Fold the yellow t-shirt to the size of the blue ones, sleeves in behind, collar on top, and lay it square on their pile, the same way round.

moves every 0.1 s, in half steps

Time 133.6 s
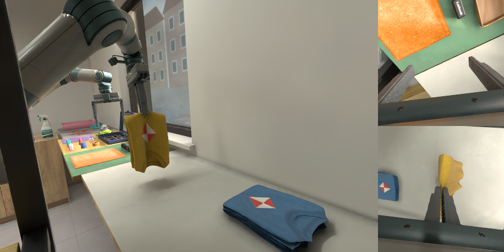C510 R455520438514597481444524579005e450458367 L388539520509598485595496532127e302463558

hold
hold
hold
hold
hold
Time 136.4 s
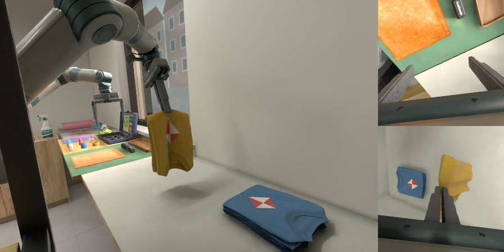C510 R481517420525591466447542573005e450458359 L388539520509598485595496532127e302463558

R582494436484498487500e502508488
R584492435483498485500
R587492432483498485500
R590492430483498485500
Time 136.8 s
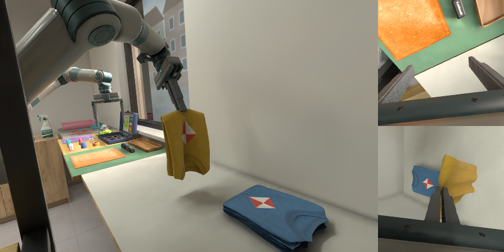C510 R495517409531585458449552569005e450460355 L388539520509598485595496532127e302463558

R591494428484498487500
R593494427484498487500
R595494426484498487500e507514491
R597494426484498487500e511522491
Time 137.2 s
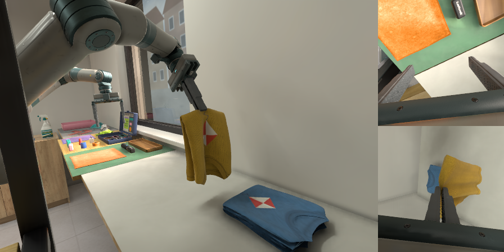C510 R509516399536580452452560564005e451463352 L388539520509598485595496532127e302463558

R600496427486498486500
R600496427486498486500
R600496427486498486500
R597496426487498488500
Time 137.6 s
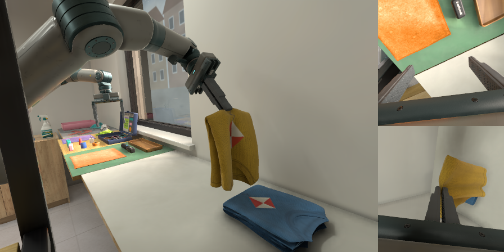C510 R528516385542573445456569558005e453467350 L388539520509598485595496532127e302463558

R595496426486498486500
R594496424486498486500
R593498425486498486500e520540501
R588498425487498488500e521548498
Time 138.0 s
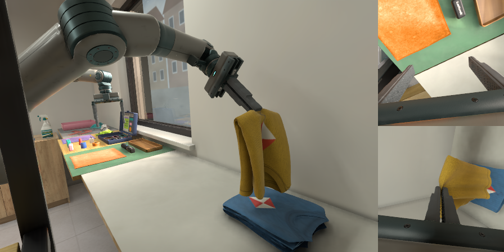C510 R544516372546566440460576552005e455471349 L388539520509598485595496532127e302463558

R582498425487498488500e523552497
R578498427487498488500e521552498
R574500427487498488500
R573500425488498487500e517548499
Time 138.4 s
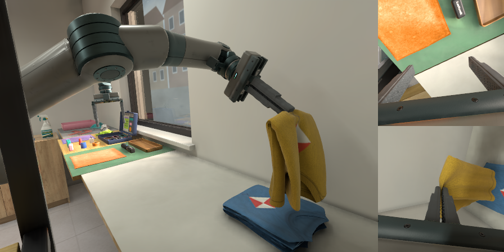C510 R557516360549559436464581546005e458479348 L388539520509598485595496532127e302463558

R570502424488498487500e518548501
R567504425489498489500e516540507
R562508429489498489500
R552510438489498489500
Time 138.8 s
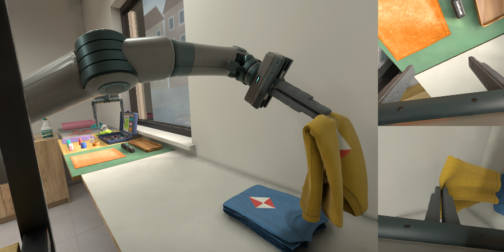C510 R569518347553552432468586541004e460485348 L388539520509598485595496532127e302463558

R543512448490500491500
R533514458491500493500
R524518469493500494500
R516526476495498493500
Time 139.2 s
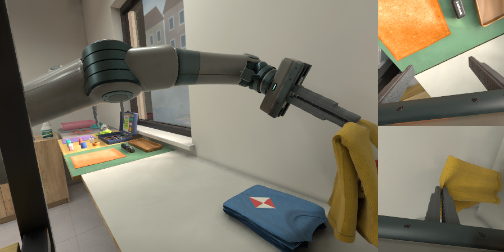C510 R576521339554546430472589536004e462489349 L388539520509598485595496532127e302463558

R511532480496498495500
R509536485496500495500
R507534491497500497500
R504530494
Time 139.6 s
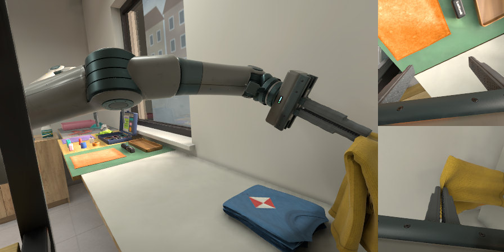C510 R578527336555543429474590534004e463493349 L388539520509598485595496532127e302463558

R500522496
R497512497499500498500
hold
R496498500
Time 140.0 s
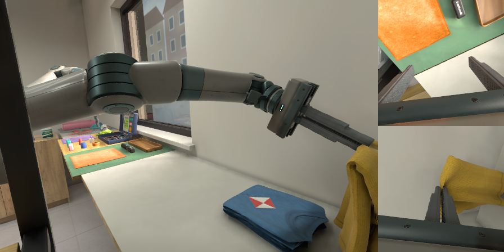C510 R578530336556543429474590534004e463495348 L388539520509598485595496532127e302463558

hold
hold
hold
hold
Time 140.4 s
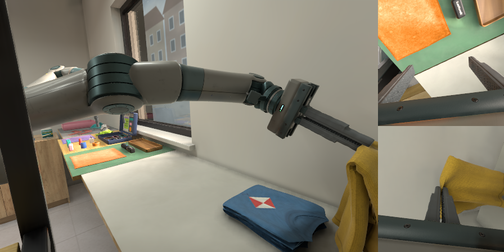C510 R579530336556543429474590534004e463495348 L388539520509598485595496532127e302463558

R494494502
hold
hold
hold
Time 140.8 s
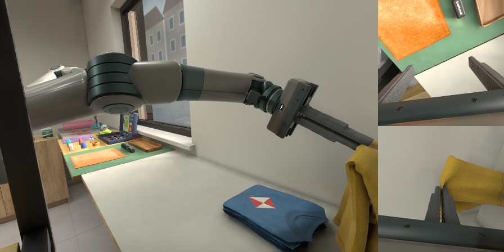C510 R578530336556543429474590534004e463495348 L388539520509598485595496532127e302463558

hold
hold
hold
hold
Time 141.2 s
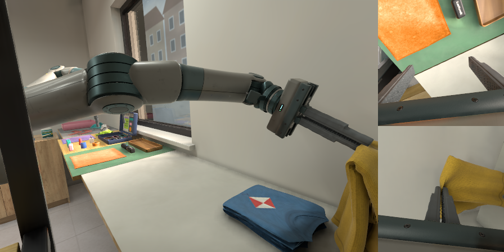C510 R578530336556543429474590534004e463495348 L388539520509598485595496532127e302463558

hold
hold
hold
hold
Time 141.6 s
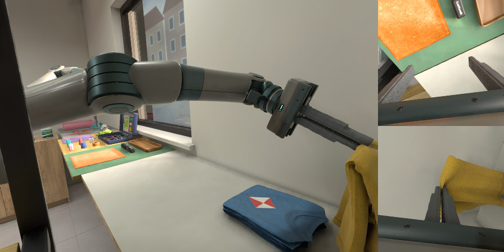C510 R578530336556543429474590534004e463495348 L388539520509598485595496532127e302463558

hold
hold
hold
hold
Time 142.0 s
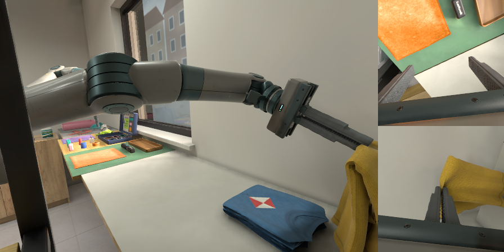C510 R578530336556543429474590534004e463495348 L388539520509598485595496532127e302463558

hold
hold
hold
R494504502
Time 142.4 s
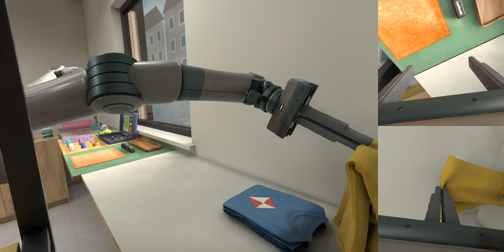C510 R578530336556543429474590534004e463495348 L388539520509598485595496532127e302463558

R493514503
R490524506
R489528509
R485528515
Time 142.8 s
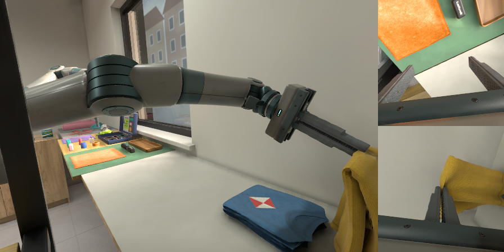C510 R578534337556543429474590534004e463496348 L388539520509598485595496532127e302463558

R482524518
R475522523
R473520528
R469520534
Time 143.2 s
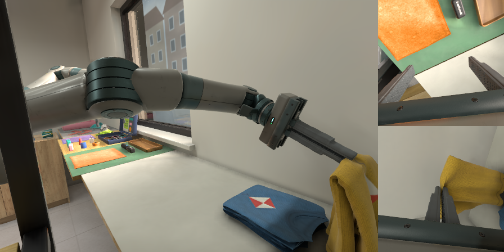C510 R575538340556542429474591534004e463497347 L388539520509598485595496532127e302463558

R468520537
R468520537
R467522535501500502500
R468524533
